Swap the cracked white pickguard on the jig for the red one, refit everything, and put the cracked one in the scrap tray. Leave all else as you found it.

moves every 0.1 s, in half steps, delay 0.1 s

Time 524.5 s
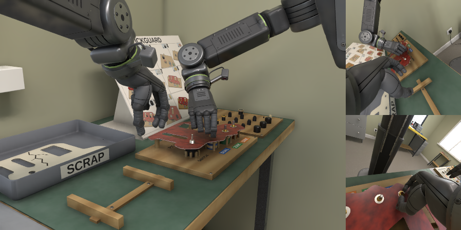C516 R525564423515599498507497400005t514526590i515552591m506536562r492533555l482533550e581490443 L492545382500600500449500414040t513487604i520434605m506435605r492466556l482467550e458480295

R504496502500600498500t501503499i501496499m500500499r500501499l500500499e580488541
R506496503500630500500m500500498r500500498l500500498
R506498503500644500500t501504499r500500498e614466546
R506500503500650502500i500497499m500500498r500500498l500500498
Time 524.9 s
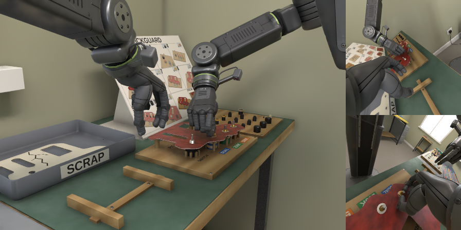C516 R525564423514599493461499408004t514527590i515551591m506536561r492534554l482533548e589489447 L492545382500600500449500414040t513487604i520434605m506435605r492466556l482467550e458480295

R506498501498626502500t500502499i500498499m500500499r500500499l500500499
R504498500496584504500t500499500i500501500m500500501r500500501l500500501e539458514
R502498498496520504500t500498500
R500496496498452502500t500497500i500502500
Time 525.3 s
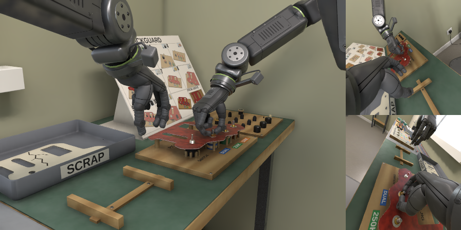C516 R525564423507599486415498447004t514527590i515551591m506536560r492534553l482533548e602481452 L492545382500600500449500414040t513487604i520434605m506435605r492466556l482467550e458480295

R500496496500400500500i500503500e448552480
R500496496500370500500t500499501i499503501m500500501r500500501l500500501
R500498496498358502500e386538456
R501500494498354502500r500500501
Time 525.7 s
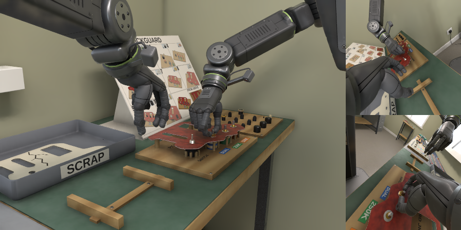C516 R525564424513599491449499414008t514525590i515554591m506536561r492534554l482533549e597487450 L492545382500600500449500414040t513487604i520434605m506435605r492466556l482467550e458480295

R501498494498376500500t500504500i500496500m500501501r500500501l501500501
R503496494498418500500t501503499i501497499
R502496496500480498500t500501500i500498500
R502496500500548500500i500499500e538494518
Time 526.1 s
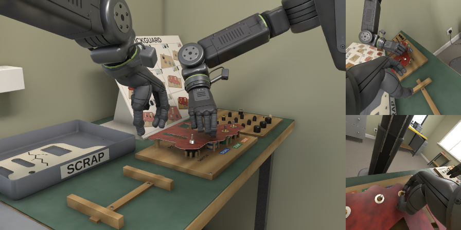C516 R525564423515599498507497400004t514527590i515551591m506537562r492534555l482533550e581491443 L492545382500600500449500414040t513487604i520434605m506435605r492466556l482467550e458480295

R504498502500600500500t500502499i500497499m500500499r500500499l500500499
R506496503500632500500m500500497r500500498l500500498e605476549
R506498503500644500500t501504499i501496499r500500497l500500498
R506498503498648500500m500500497l500500498e599450536
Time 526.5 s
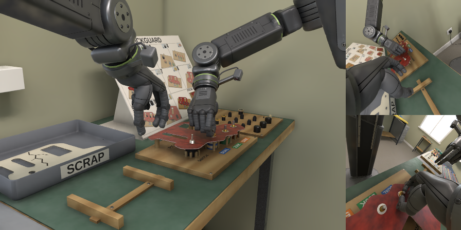C516 R525564423514599493461498408004t514527590i515550591m506537560r492534554l482533549e590489447 L492545382500600500449500414040t513487604i520434605m506435605r492466556l482467550e458480295

R506498503498626502500t500502499i500498499m500500499r500500499l500500499
R506498501496584502500t500500499i499500500m500500502r500500502l500500501
R504498498496520502500t500499500i500501500r500500502
R502498496498452502500t500498500i500502500
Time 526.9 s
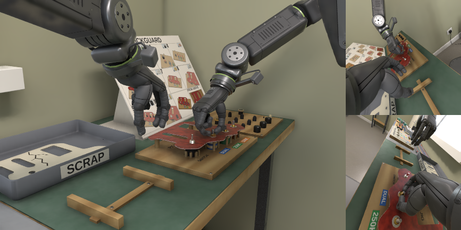C516 R525564424507599486415498447004t514527590i515551591m506537560r492533554l482533548e602481452 L492545382500600500449500414040t513487604i520434605m506435605r492466556l482467550e458480295

R500498496500400502500t500498500i500503500e450554481
R498498496500370502500m500500501l500500501
R498498496498358502500i499502500r500500501e388536456
R499498494498354500500
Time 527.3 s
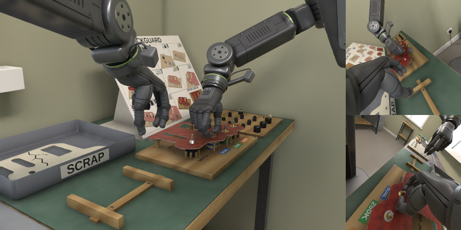C516 R525564424512599491449498414008t514525590i515554591m506537562r492534554l482533549e597487450 L492545382500600500449500414040t513487604i520434605m506435605r492466556l482467550e458480295

R501496494498376500500t501502500i500498500e385506448
R503496494498418500500i500497499
R502496498500482500500t501501501i500499501
R504496502502548500500t501500500i500499500
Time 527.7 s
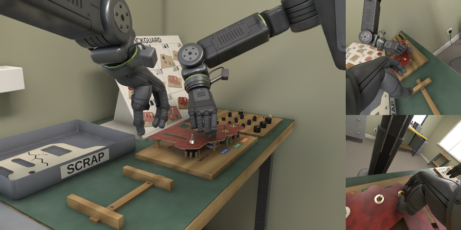C516 R525564423515599498507497400006t514526590i515552591m506537562r492533555l482533550e581490443 L492545382500600500449500414040t513487604i520434605m506435605r492466556l482467550e458480295

R504496502502600498500t500503499i500497499m500500499r500500499l500500499e580486541
R506496503500630500500t500504498i501495498m500500498r500500498l500500498
R506498503498644500500i500497499m500500497r500500498e612468544
R506498503498650502500t501504499i501497499r500500498l500500498
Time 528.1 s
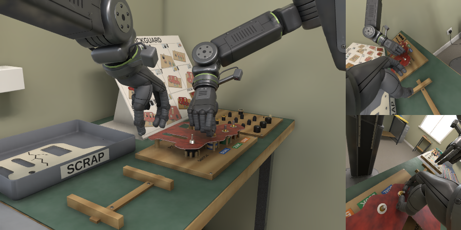C516 R525564423514599493461499408004t514527590i515550591m506537560r492533554l482533548e589488447 L492545382500600500448500414040t513487604i520434605m506435605r492466556l482467550e458480295

R504498502498626502500t500502500i500499500m500500499r500500499l500500499e568444523
R504498500496584502500t500499500i500501500m500500502r500500501l500500501
Rt500498500m500500502
Rt500497500i500502500
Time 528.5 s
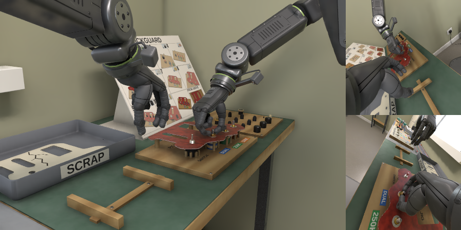C516 R525564424507599486416499445004t514527590i515550591m506537559r492533553l482533547e601481452 L492545382500600500449500414040t513487604i520434605m506435605r492466556l482467550e458479295

Rt500496500i499505500m500500501r500500501l500500501
Rt500497501
Rt500498501m500500501r500500501
Ri499502501l501500501
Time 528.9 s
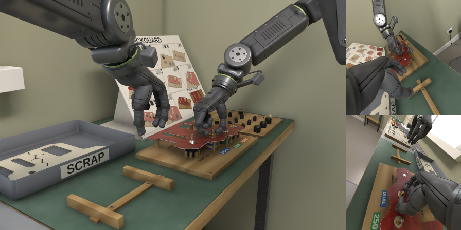C516 R525564424506599485413498451010t514523590i514556591m506537561r492533555l482533549e602480452 L492545382500600500449500414040t513487604i520434605m506435605r492466556l482467550e458479295

Rt500499500i500501501
R502498498502476500500t500502499i500499500m499500501
R502498496502434500500t501505498i501495498m499500499r500501499l500500499e477542490
R503498494502394502500t500501500i500498500m499500500r499500500l500499500
R501500494500368502500t501504499i501496499m500500499r500500499l500500499e413554467
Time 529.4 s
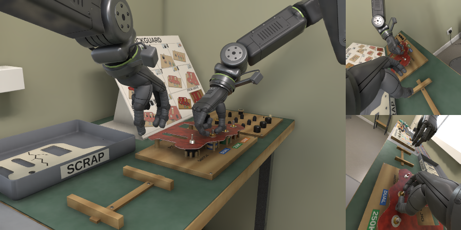C516 R525564424509599487422499437007t514526589i515554591m505537561r492534555l482533549e602482452 L492545382500600500449500414040t513487604i520434605m506435605r492466556l482467550e458479295

R501500494498358502500t500498501i500501501m500500501r500500501l500500501
R501500494498354500500e373526445
R501498494498376500500i500500501
R503498494498418500500t500503499i500496498m500500499r500500499l500500499
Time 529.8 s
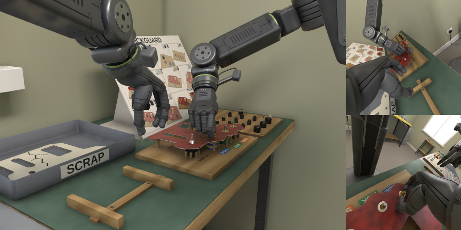C516 R525565423514599496485498401008t514525590i515554592m505537562r492534555l482533550e588489446 L492545382500600500449500414040t513487604i520434605m506435605r492466556l482467550e458479295

R502496498500482498500t501505498i501494497m500500497r500500498l500500498
R504498500500550498500t500504500i500497500m500500501r500500501l500499500e534496520
R504498502500600498500t500501500i500499500m500500501r500500501l500500501
R506496503500630500500t500503499i500498499m500500499r500500499l500500499
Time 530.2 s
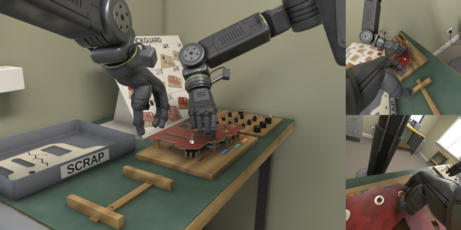C516 R525564423515599497494498400004t514527590i515550591m505536561r492534555l482533549e582490443 L492545382500600500449500414040t513487604i520434605m506435605r492466556l482467550e458479295

R506498503500644500500i501497499l501500498e614468546
R506498503500650500500t501504499m500500497r500500497l501500498
R506498503498626502500t501502500i500498500m500500499r500500499l500501500
R506498501496584504500t500499500i499500500m500500502r500500502l499500501
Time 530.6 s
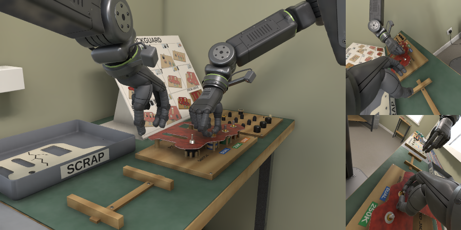C516 R525564424511599489429500430004t514527590i516551591m505536559r492534553l483533548e597486450 L492545382500600500449500414040t513487604i520434605m506435605r492466556l482467550e458479295

R504498498496520504500i499501500r500500502
R502498496498452502500t500498500i500502500e481530492
R500498496500400500500
R498496496500370502500
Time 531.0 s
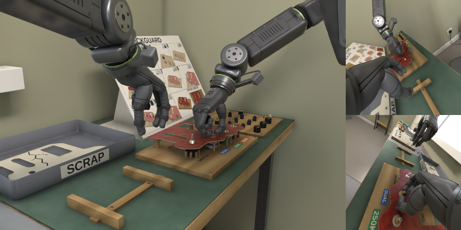C516 R525564423509599487422498437006t514526590i515552591m505536561r492534555l481533549e602483452 L492545382500600500449500414040t513487604i520434605m506435605r492466556l482467550e458479295

R499496494498358502500i499501500l501500501e386538456
R501498494498354502500i499502500m500500501r500500501
R503498494498376500500t501502501i500499501e385506446
R503498494498418500500t501502500i501497500
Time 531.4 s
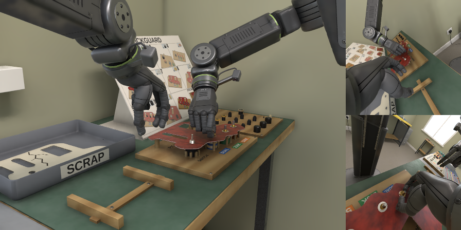C516 R525565423514599494476498403007t514525590i515554591m505536561r492534555l482533550e588489446 L492545382500600500449500414040t513487604i520434605m506435605r492466556l482467550e458479295

R502496498500482500500t500501500i500498500
R502496500500548500500
R504496502502600498500t500503499i500497499m500500499r500500499l500500499e582486541
R504496502500630498500m500500498r500500498l500500498
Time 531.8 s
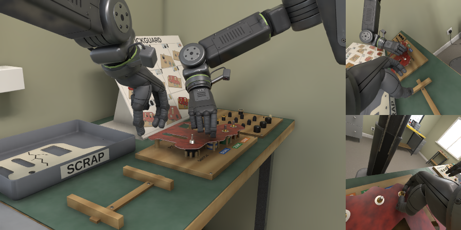C516 R525564423515599497495497400006t514526590i515552591m505536562r492534555l482533550e582489443 L492545382500600500449500414040t513487604i520434605m506435605r492466556l482467550e458479295

R506498503500644500500t501504499m500500497r500500497e612466546
R506498503498650500500i500497499l500501498
R506500503498626502500t500502499i500498499m500500499r500500499l500500499e570446525
R506500501496584504500t500499500i500501500m500500502r500500502l500500501
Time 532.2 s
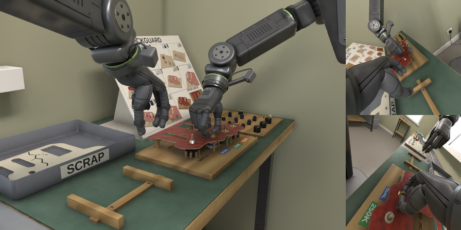C516 R525564424511599489429500430004t514527590i515551591m505536559r492534553l482533547e597485450 L492545382500600500449500414040t513487604i520434605m506435605r492466556l482467550e458479295

R504498498498520504500m500500502r500500502
R502498496500452502500t500497500i500502500e485532492
R500498496500400500500t500498500i500502500
R498496496500370500500i499502500e411550469
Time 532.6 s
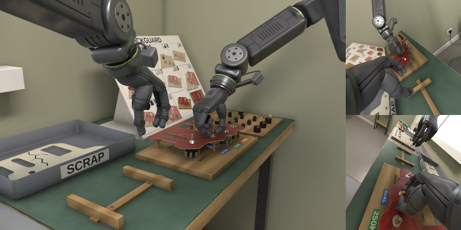C516 R525564424508599487422498437006t514525589i515552591m505536561r492534554l482533549e602482452 L492545382500600500449500414040t513487604i520434605m506435605r492466556l482467550e458479295

R499496494498356502500
R501496494498352502500i500501500e375526445
R501498494498376500500t501504501i500496501m500500502r500500501l500500501
R503498494498418500500t501502500i500498500m500500501
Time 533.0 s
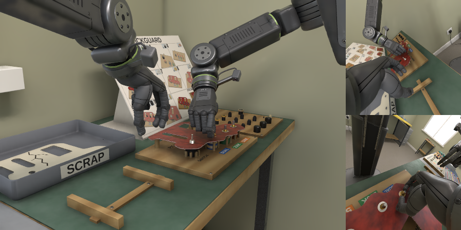C516 R525565423514599496485498401008t514525590i515554591m505536561r492534555l482533549e588489446 L492545382500600500449500414040t513487604i520434605m506435605r492466556l482467550e458479295

R502498498500482498500t501501501i500499500m500500501l500500501
R504498500500550500500t500499500i500499499e534494522
R504496502500602500500t501503498i501495498m500500499r500500499l500500499
R506496503500630500500m500500498r500500498l500500498
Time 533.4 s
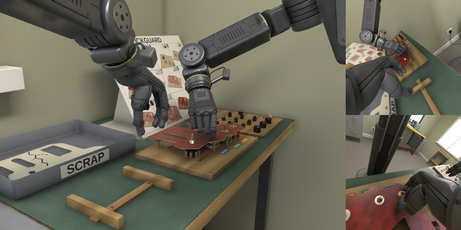C516 R525564423515599497495498400005t514526590i515552591m505536562r492534555l482533550e581490443 L492545382500600500449500414040t513487604i520434605m506435605r492466556l482467550e458479295

R506496503500644500500t501504499m500500497r500500497e614470546
R506498503500648500500l501501498
R504498502498626502500t500501500i500498500m500500499r500500499l500500499e570444525
R504498500496584504500t500499500i500499500m500500502r500500502l500500501
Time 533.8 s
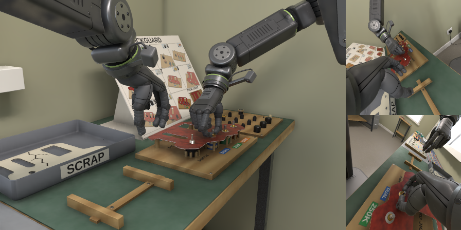C516 R525565423511599489429500430003t515527589i515550591m505536559r492534553l482533547e597485450 L492545382500600500449500414040t513487604i520434605m506435605r492466556l482467550e458479295

R502498498496520504500i500501500m500500502r500500502
R502496496498452502500t500498500i500502499e485534492
R500496496500400500500t500498500
R498496496500370500500i500503500e413548467
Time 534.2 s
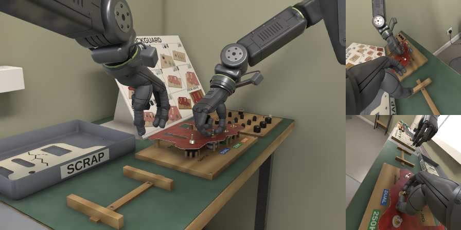C516 R525564423508599487422498437005t515526589i515552591m505536561r492534554l482533548e602482452 L492545382500600500449500414040t513487604i520434605m506435605r492466556l482467550e458479295

R498498496498358502500t500499501m500500501r500500501l500500501
R501498494498354502500i499502501e377526445
R501498494498376500500t500504501i500497501l500500501
R503496494498416500500t500502500i500498500
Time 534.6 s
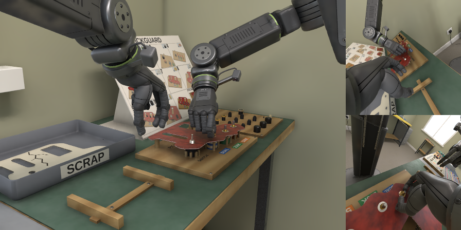C516 R525565423514599496485498401008t515525590i515554591m505536562r492534555l482533549e588489446 L492545382500600500449500414040t513487604i520434605m506435605r492466556l482467550e458479295

R502496498500482498500i500498500
R504496500500550498500i500499499e538496520
R504498502502602498500t500503498i500496498m500501499r499500499l501500499
R504496502500630500500m500500498r500500498l501500498e607478549
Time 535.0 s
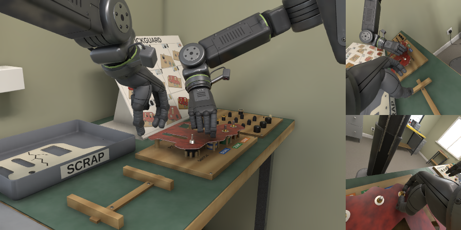C516 R525564423516599497494498400005t514526590i515552591m505536562r492534555l482533550e582490443 L492545382500600500449500414040t513487604i520434605m506435605r492466556l482467550e458479295

R506498503500644500500t501503499m500500498r500500498
R506498503498648502500m500500498r500500498l500500498e601450539
R506498503498626502500t500502500i500499500m500500499r500500499l500500499
R506498501496584504500t499500500i500500501m500500501r500500501l500500501
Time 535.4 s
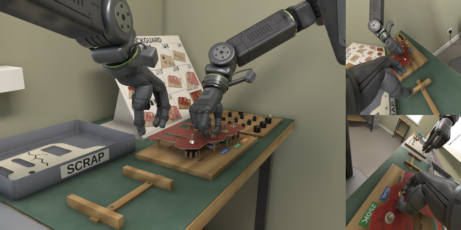C516 R525564423510599489429499430004t514527590i515551590m505536559r492533553l482533547e597486450 L492545382500600500449500414040t513487604i520434605m506435605r492466556l482467550e458479295

Rt500499500i500501500
Rt500497500i500502500
R502500500t500497500i499503499
hold
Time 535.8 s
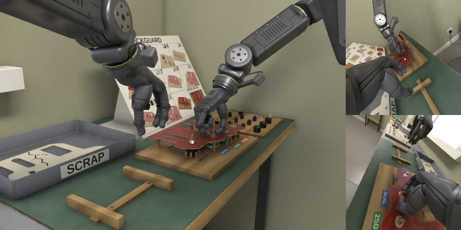C516 R525564423506599485413497451007t514525590i515552591m505536560r492533554l482533548e603480452 L492545382500600500449500414040t513487604i520434605m506435605r492466556l482467550e458479295

Rt500498500i499503500m500500501r500500501l500500501
Ri500502501
Rt501499501i500502501m500500502
R502498498502476500500t501501500i500500501
R500496496502434500500t501504499i500496499m500500499r500500499
R501496494502394500500t500501500i500499500m500501500r500500501e446554478
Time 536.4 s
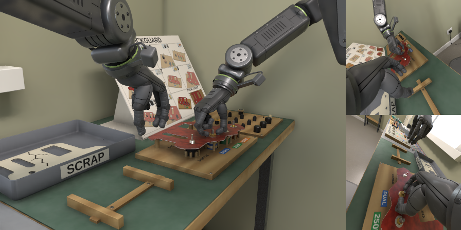C516 R525564424506599485414497450011t514523590i515556591m505536562r492533555l482533549e603481452 L492545382500600500449500414040t513487604i520434605m506435605r492466556l482467550e458479295

R498498496500368500500t500504499i500496499m500500499r500500499
R498498496498358500500t500499501i500501501m500500501r500500501l500500501e386536454
R501498494498354500500
R503498492498376500500t500503501i500497501e387508448
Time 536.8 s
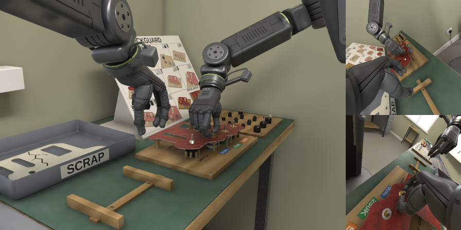C516 R525565424513599492458498409006t514526590i515553591m505536561r492533555l482533550e593488448 L492545382500600500449500414040t513487604i520434605m506435605r492466556l482467550e458479295

R503496494498418500500t500501500i500498500e422500462
R502496498500482500500t501504498i501495498m500500498r500501498l500500498
R502496500500550498500t501506497i501495497m500500497r500500497
R504498502500600498500t500503499i500498499e578486540
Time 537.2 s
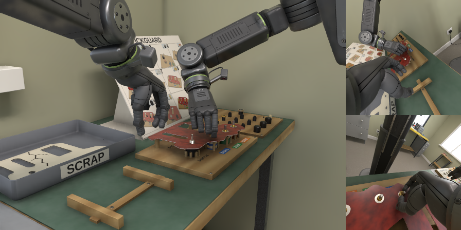C516 R525564423515599498508497400005t515526590i515551591m505536562r492534555l482533550e580489442 L492545382500600500449500414040t513487604i520434605m506435605r492466556l482467550e458479295

R506498503500630500500t500504498i500497499m500500498r500500498l500500498
R506498503500644500500t501505498m500500498r500500498
R506498503500650500500t502506498i501496498m500500498l501501498e599448538
R506498501498626502500t501502499i500498499m500500499l501500500
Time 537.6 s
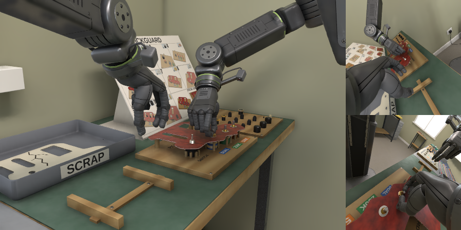C516 R525564423513599492452499412004t514527589i515550591m505536558r492534552l482533547e593487449 L492545382500600500448500414040t513487604i520434605m506435605r492466556l482467550e458479295

R506498501496584504500t500499500i500501500m500500501r500500501l500500501
R504498498496520504500t500498500
R500496496498452502500t500497500i500502500e483532492
R500498496500400500500t500498501i500503501m500500502r500500501l500500501
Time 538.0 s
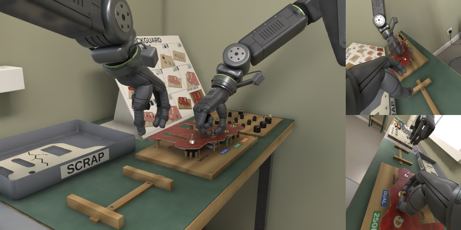C516 R525564423506599485415498448004t514527589i515551591m506536558r492534552l482533547e602480452 L492545382500600500449500414040t513487604i520434605m506435605r492466556l482467550e458479295

R498498496500370500500i499503501m500500503r500500502l500500501
R498498496498356502500l500500501e386542454
R501498494498352502500t500499500m500500502l500500501
R503498494498376500500t500502500i500498500r500500502l501499502
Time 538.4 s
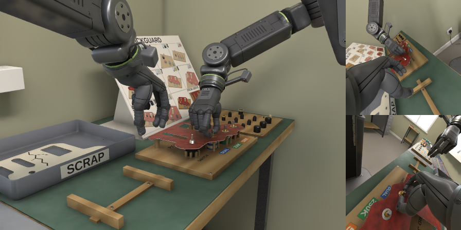C516 R525565424513599492457498410008t514525590i515554591m506536561r492534554l482533548e592488448 L492545382500600500449500414040t513487604i520434605m506435605r492466556l482467550e458479295

R503496494500418500500t501503499i501497499r500500501l501499501
R504498498500482498500t500502500i500498500
R504498500500550498500t501500500i500499500e534492520
R504498502500602500500t500503499i500497499m500500499r500500499l500500499
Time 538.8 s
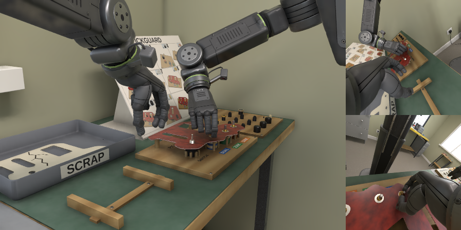C516 R525564423515599498508497400005t514526590i515552591m506536562r492533555l482533550e580490442 L492545382500600500449500414040t513487604i520434605m506435605r492466556l482467550e458479295

R504496502500630500500m500500498r500500498l500500498
R506496503500644500500i501497499m500500498e614468546
R506498503500648500500t501503499m500500498r500500498
R506498503498626502500t501502499i500498499m500500499r500500499e570446525
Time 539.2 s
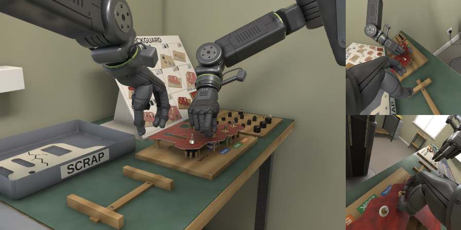C516 R525564423514599493461498408004t514527590i515551591m506536561r492533554l482533549e593487449 L492545382500600500448500414040t513487604i520434605m506435605r492466556l482467550e458479295

R504498500496584504500t501500500i499500500m500500501r500500501l500500501
R502498498496520504500t500499500i499501500
R500496496498452502500t500498500i500502500e483532492
R500498496500400500500
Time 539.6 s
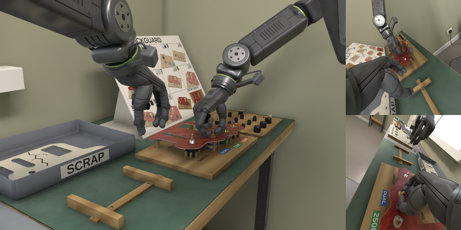C516 R525564423507599485415498447005t514527590i515551591m506536560r492533554l482533549e602481452 L492545382500600500449500414040t513487604i520434605m506435605r492466556l482467550e458479295

R498496496500370502500e413548467
R499498494498358502500i499502500m500500501r500500501
R501498494498354502500t500499501l500500501e375526445
R503498494498376500500t501502501i500498501m500500502
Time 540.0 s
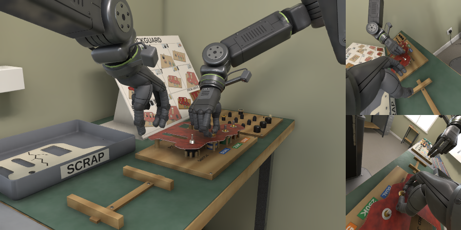C516 R525564424513599492457498410007t514525590i515553591m506536561r492533554l482533549e592488448 L492545382500600500449500414040t513487604i520434605m506435605r492466556l482467550e458479295

R502496496500418500500t501502500i500497500m500500501
R502496498500480498500i500499500
R502496500500548498500t500500499i500499500e538496518
R504498502500600498500t501503499i501496499m500500499r499501499l500500499
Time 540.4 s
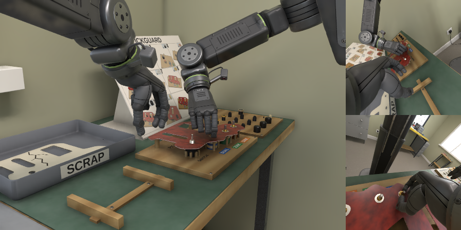C516 R525564423515599498507497400005t515526590i515552591m506536562r492533555l482533550e580490442 L492545382500600500449500414040t513487604i520434605m506435605r492466556l482467550e458479295

R506496503500632500500i501496498m500500498r499500498l500500498e611482550
R506498503500644500500t501504499i501497498m500500497r500500498e618470546
R506498503500650502500r500500498l500501498e601452539
R506498503498626502500t500502499i500499500m500500499r500501500l501500500
